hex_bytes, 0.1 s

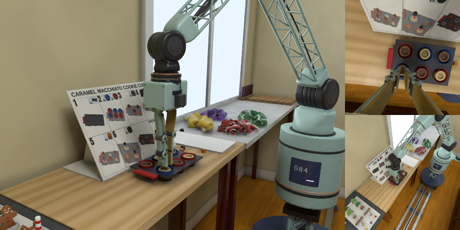R -15 329 871, 1 100 0, 55 -1 84, 13. Base. Camera 397, 0 21 98, 100 -2 0

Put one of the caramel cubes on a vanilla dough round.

801805810800800800F3D800800800
